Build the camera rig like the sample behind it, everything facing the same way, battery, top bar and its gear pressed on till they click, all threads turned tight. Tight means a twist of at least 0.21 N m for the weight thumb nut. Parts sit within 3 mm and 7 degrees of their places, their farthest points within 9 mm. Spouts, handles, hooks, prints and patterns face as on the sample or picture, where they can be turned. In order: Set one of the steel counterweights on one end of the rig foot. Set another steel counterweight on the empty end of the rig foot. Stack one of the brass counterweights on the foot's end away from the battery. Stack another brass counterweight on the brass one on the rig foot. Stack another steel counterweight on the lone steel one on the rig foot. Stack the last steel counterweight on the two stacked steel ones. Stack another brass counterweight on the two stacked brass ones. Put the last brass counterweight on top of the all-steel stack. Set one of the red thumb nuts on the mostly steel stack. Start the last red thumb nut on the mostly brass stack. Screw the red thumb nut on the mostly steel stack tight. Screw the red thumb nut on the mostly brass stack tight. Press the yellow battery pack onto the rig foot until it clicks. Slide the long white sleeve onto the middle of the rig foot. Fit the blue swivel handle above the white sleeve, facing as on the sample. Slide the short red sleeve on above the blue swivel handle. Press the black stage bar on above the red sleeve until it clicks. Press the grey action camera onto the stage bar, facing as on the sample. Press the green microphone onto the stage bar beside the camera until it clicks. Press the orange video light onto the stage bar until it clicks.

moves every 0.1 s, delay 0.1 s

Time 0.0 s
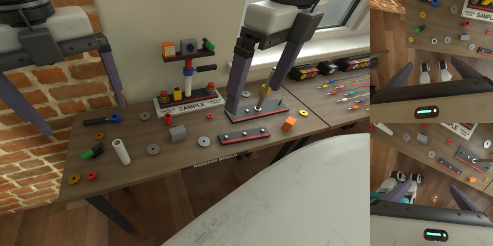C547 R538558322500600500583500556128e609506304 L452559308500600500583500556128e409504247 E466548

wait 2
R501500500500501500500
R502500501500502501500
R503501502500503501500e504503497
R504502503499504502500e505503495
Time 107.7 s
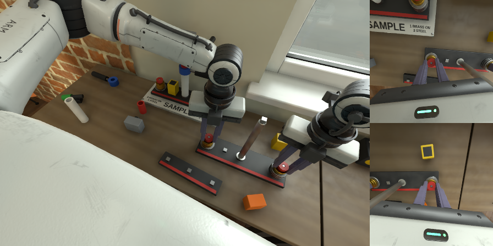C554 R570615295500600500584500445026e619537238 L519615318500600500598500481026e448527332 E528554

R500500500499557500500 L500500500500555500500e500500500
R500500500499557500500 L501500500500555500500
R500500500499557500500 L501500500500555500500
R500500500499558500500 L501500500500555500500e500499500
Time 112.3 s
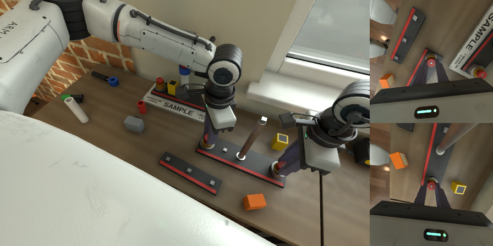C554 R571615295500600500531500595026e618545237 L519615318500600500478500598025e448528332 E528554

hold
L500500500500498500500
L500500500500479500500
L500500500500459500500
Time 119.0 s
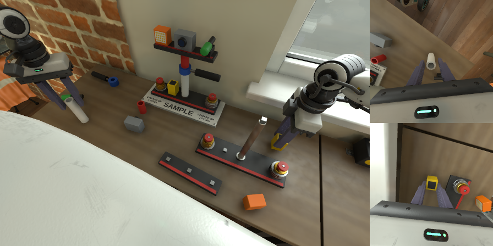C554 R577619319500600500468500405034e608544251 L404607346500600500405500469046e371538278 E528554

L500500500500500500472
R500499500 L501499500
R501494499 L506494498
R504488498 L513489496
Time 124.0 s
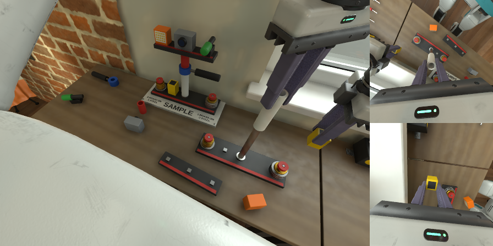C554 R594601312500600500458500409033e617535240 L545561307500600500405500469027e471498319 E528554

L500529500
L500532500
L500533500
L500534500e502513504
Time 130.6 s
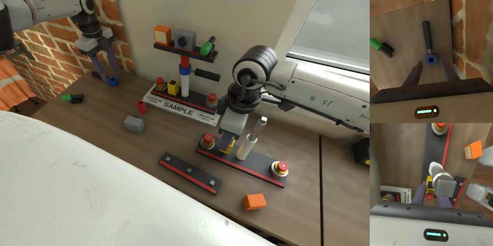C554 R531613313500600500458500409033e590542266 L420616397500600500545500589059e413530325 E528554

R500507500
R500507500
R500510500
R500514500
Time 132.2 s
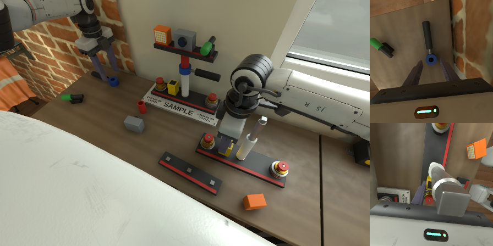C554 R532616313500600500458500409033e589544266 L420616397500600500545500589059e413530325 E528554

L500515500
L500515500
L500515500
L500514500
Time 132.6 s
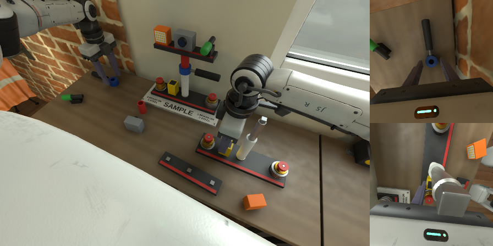C554 R532616313500600500458500409033e589544266 L420621397500600500545500589059e414533325 E528554

L500510501
R500501500500500500512 L500505500500500500460
L500502500500500500460
L500501500500500500460
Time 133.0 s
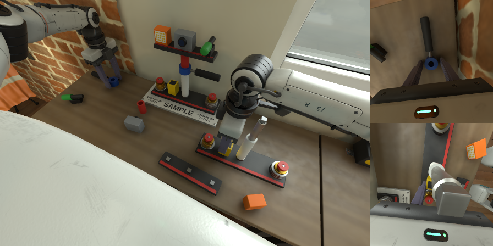C554 R532616313500600500458500409033e589544266 L420626397500600500545500589059e415536326 E528554

hold
L500500500500500500460
L500500500500500500490
R500499500 L500499499500501500490
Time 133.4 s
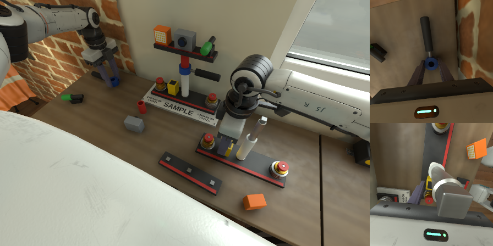C554 R532617313500600500458500409045e589544266 L420626397500600500545500589042e415536326 E528554

R500495500 L504495495500504500490
R500489500 L510489489500507500500
R500483500 L519483479500512500500
R499479499500500500517 L527481469500517500500
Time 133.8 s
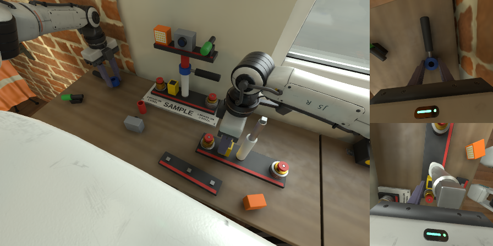C554 R532614313500600500458500409045e590543266 L422624395500600500551500586042e411533324 E528554

R498477496500501500500 L535478461500522500500
R496477491 L540476456499526500500
R496481484500501500500 L542475454499529500500
R497486477 L542475455499531500500e490489491
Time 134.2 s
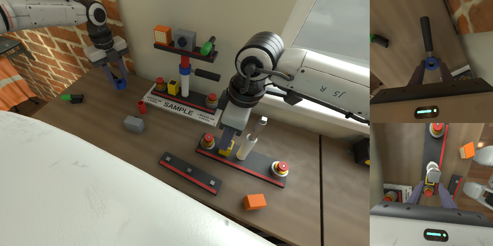C554 R530605311500600500458500409060e590538266 L437615379500600501575500566042e399527317 E528554

R500492469499502500500 L542475456499533500500
R502497463 L542475457498535500500
R506502460500502500500 L542475458498536500500
R510506459500502500500 L542474460499536500500
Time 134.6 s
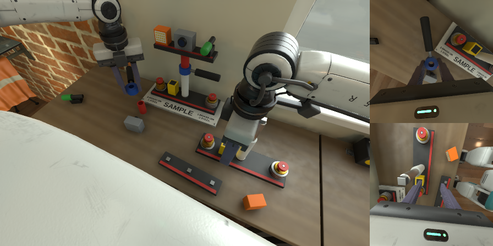C554 R530601298500600500456500410062e596536262 L455604360500600501598500522042e397523314 E528554

R515510461499502500500e523502481 L542474462499537500500e516485509
R519512465499502500500 L543473464499538500500e522481511
R521512471 L544473466499538500500e525482512
R521512477499501500500 L544473467499538500500e530483513
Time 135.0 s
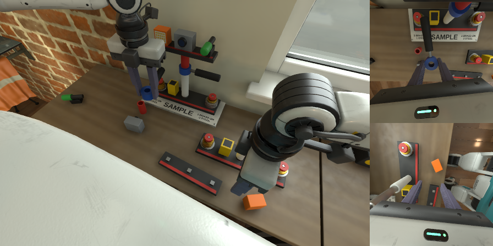C554 R537604281500600501453501412062e606538254 L474592343500600500594500466042e404517318 E528554

R519511482 L545474470499538500500e535483513
R516509486 L546474471500538499500e540482511
R513507491 L548475473500537499500e543482509
R509505494 L550477474500536499500e548483507
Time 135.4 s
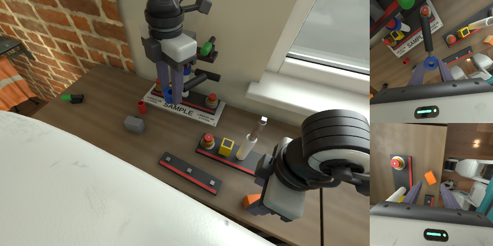C554 R545609273500600500452500412062e614540244 L494581330499600500559500420042e419509324 E528554

R505503497 L553480474500536500500e552487505
L555482475500535499500e555490502
L556485475499532499500e557493498
L557488476500530499500e557496494
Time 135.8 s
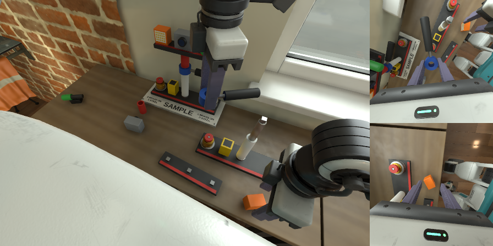C554 R547611271500600500452500412062e616541241 L517571318499600500508500400042e442503326 E528554

L553493478500526499500e552500492
L545498481500521499500e544502491
L532505488500516499500e530504493
L519509493500511499500
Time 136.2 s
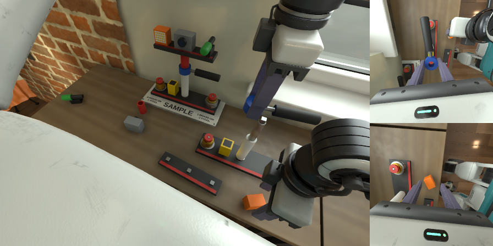C554 R547611271500600500452500412062e616541242 L539568309499600500469499405042e466502323 E528554

L509507498
L503502500500501499500
L500500501500500499500
hold
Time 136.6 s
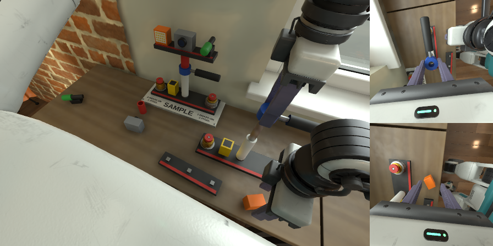C554 R547611271500600500452500412062e616541241 L545571307499600500459499409042e472504321 E528554

hold
L499500500
L498501500
L498502500
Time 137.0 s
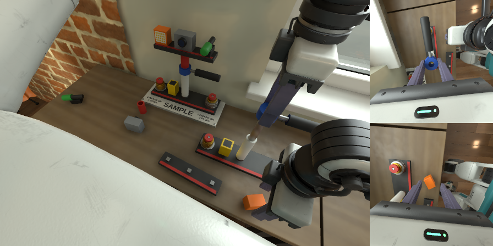C554 R547611271500600500452500412062e616541241 L545571307500600500459500409042e471504322 E528554

L499502500
L500504499
L500507499
L500509500
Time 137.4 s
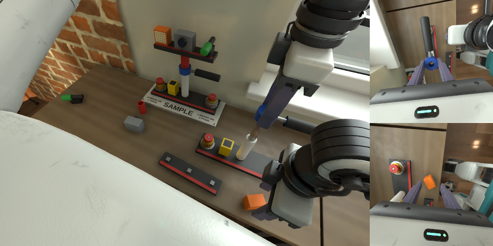C554 R547611271500600500452500412062e616541241 L544573307500600500459500409042e471504322 E528554

L501510501
L501510500
L500509500
L500506500
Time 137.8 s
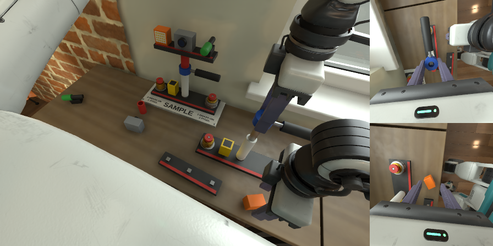C554 R547611271500600500452500412062e616541241 L544577307500600500459500409042e471507323 E528554

hold
hold
hold
L500507500
L500516500
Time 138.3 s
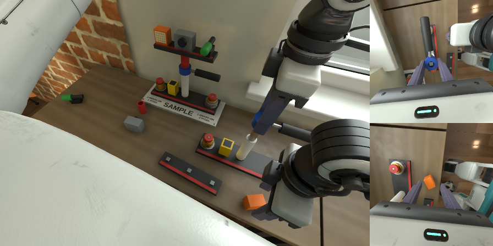C554 R547611271500600500452500412062e616541241 L544578307500600500459500409042e471507323 E528554

L499523500
L500525500e501509502
L500524500
L500521500
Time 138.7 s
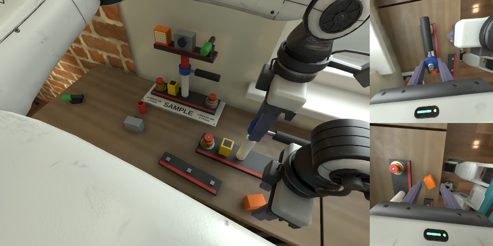C554 R547611271500600500452500412062e616541241 L544587307500600500459500409042e472511324 E528554

L500513500
L500506500500500500513
hold
hold
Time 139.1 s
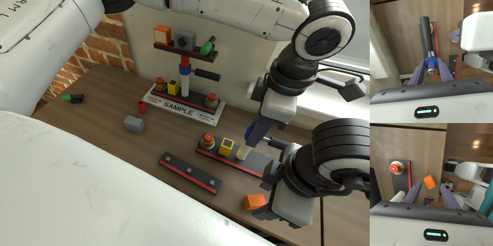C554 R547610271500600500452500412062e616540241 L544593307500600500459500409042e473514325 E528554

hold
L500498500
L500491500
L499483500
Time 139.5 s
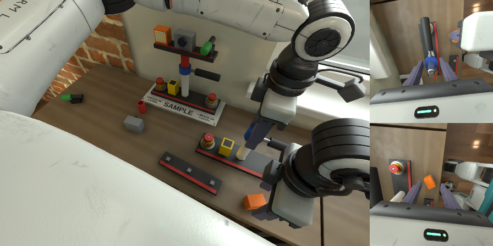C554 R547610271500600500452500412062e616540241 L544593307500600500459500409055e472514325 E528554

L495481502
R499500500 L489484506
R495499502 L475489513e473491506
R490499505 L461492521500500500491
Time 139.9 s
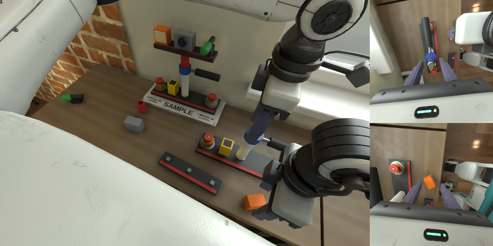C554 R547610271500600500452500412062e616540242 L542586308500600500459500409055e469511325 E528554

R484498508 L449495528500501500500
R478498510 L443500532e439504508
R471498514 L441505534500501500500e439506503
R466499517 L442510535500501501500e442511499
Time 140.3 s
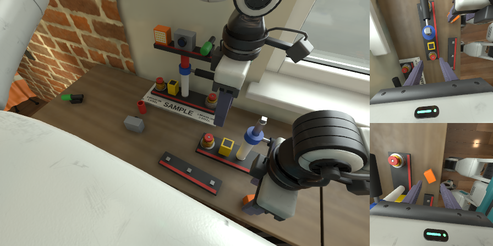C554 R540610274500600500452500412062e611541248 L521584319501600500458500409055e446510329 E528554

R463500519 L444515535500501501500e446514495
R462501521 L445520536500501501500e450515491
R461502521 L446523535500501501500
R462504521 L446525534501501501500
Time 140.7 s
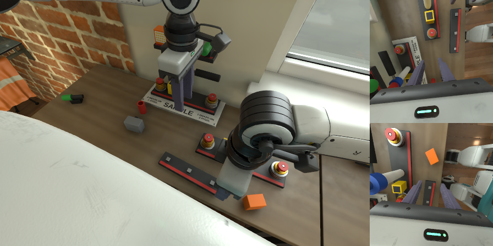C554 R525610283501600499452500412062e596542262 L496590335501600500457500410046e421516326 E528554

R467505519 L446525533501501501500
R471506517 L448525532
R477507514 L453523527500501500500e474510485
R482509511 L460521522
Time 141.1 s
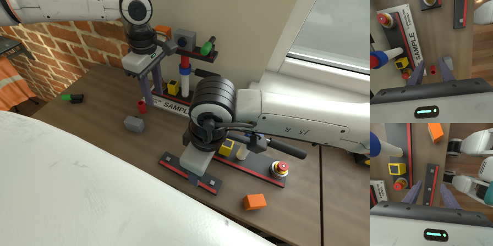C554 R510612291501600499452500412062e581543270 L473601349500600500455500410046e404525320 E528554

R489509507 L473517515
R494508504 L484514509501501501500
R498505501 L493508504
hold
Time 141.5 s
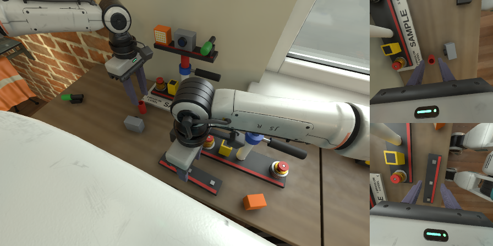C554 R504615295500600500452500412062e575545272 L459609356500600499454500411046e398527316 E528554

hold
hold
R500505501500501500500 L500505500
R501511501 L499511500
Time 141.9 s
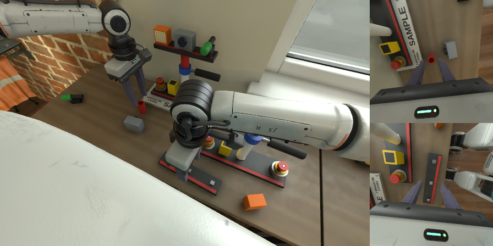C554 R504616295500600500452500412062e575545272 L459610356500600500454500411046e397528316 E528554

R501515500 L499516500
R500516500 L500518500
R500516500 L500517500
R500514500 L500515500
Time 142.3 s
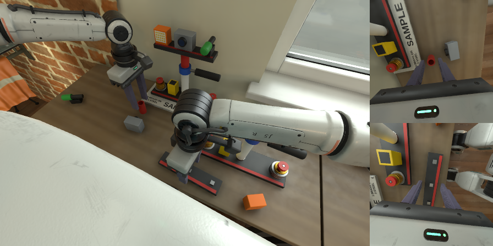C554 R504622295500600500451500413062e575548271 L459616356500600500454500411046e398529316 E528554

R500510500 L500510500
R500505500500500500460 L500505500500499500460
R500502500500500500460 L500502500500499500460
R500501500500500500460 L500500500500500500460
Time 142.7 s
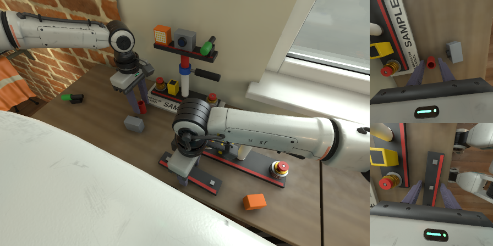C554 R504626295500600500451500413062e575550271 L459621356500600500454500411046e399531317 E528554

L500500500
R500499500500500500460 L500500500500500500473
R500499500500500500490
R500499500500500500490 L501499500
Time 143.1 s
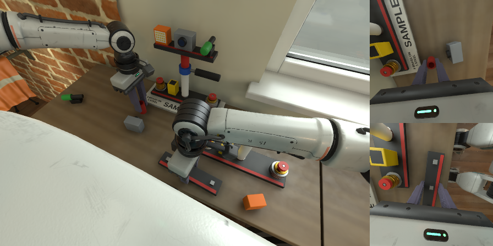C554 R504627295500600500451500413046e574550271 L459621356500600500454500411027e399531317 E528554

R501495500500500500490 L505493497
R503490499 L512485493
R509485496 L523477487e508489505
R515482493500499500500 L534471482
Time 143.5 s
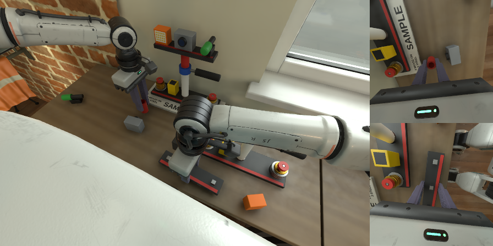C554 R505624294500600500451500413046e575549271 L463617354500600500455500411027e400530317 E528554

R522478491 L541466477
R527476489500499500500 L545463474
R530475487 L547462473
R532475485499499500500 L547462473e535479513
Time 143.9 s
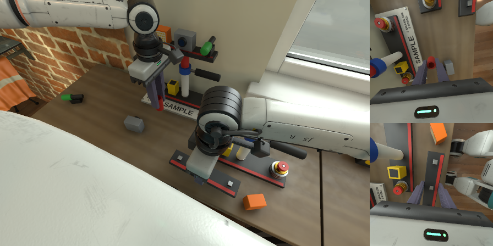C554 R514615291500600501452500412046e585544268 L478603346500600500455500411027e408524322 E528554

R533476484499498500500 L547462473e538477511
R532476484 L546461473e539477508
R533477483500499499500 L546461473e541477505
R533478482500498499500 L546462473e544477502
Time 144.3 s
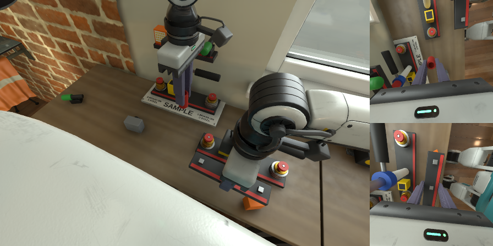C554 R530603283500600500454500411046e599538260 L501584332499600500455500411027e425514327 E528554

R533478482 L548466472e547478499
R533479483499499500500 L550469471e550480496
R530482485499499500500 L551474470e552482492
R526485487 L551479469e552486489
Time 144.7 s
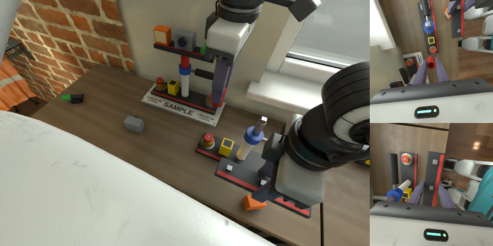C554 R544594275499600500456500410046e612533247 L523569320499600500455500411027e446505327 E528554

R522487489500499499500 L547485473e547490487
R518489491 L539491477
R513493494 L527500484
R509495496 L516506490
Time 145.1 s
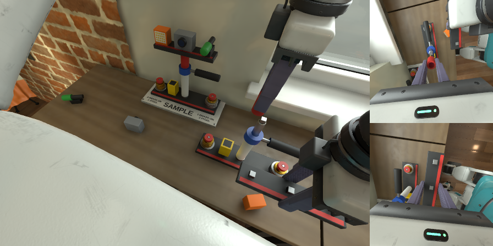C554 R553589271500600501457501410046e619530237 L542564308499600500455500411027e467500321 E528554

R504497498 L508505496
hold
hold
hold
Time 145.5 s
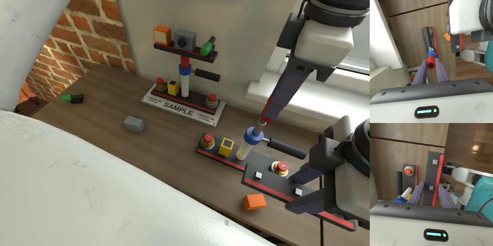C554 R555588270500600500457500410046e621530235 L545566307500600500455500411027e472501320 E528554

L498501501
L497502500
L498502500
L500502500
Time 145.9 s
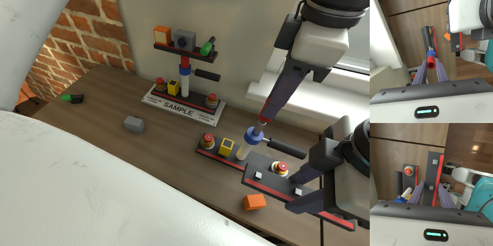C554 R555588270500600500457500410046e621530235 L545566307500600500455500411027e471501320 E528554

L500505500
L500508500
L500510500
L500510500
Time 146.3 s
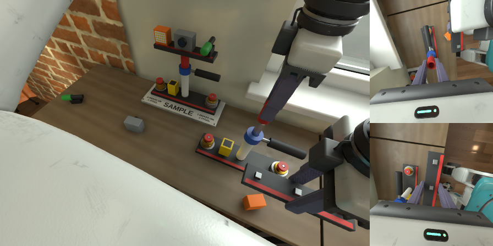C554 R555588270500600500457500410046e621530235 L545569307500600500455500411027e471502321 E528554

L500510500
L500509500
hold
L500502500
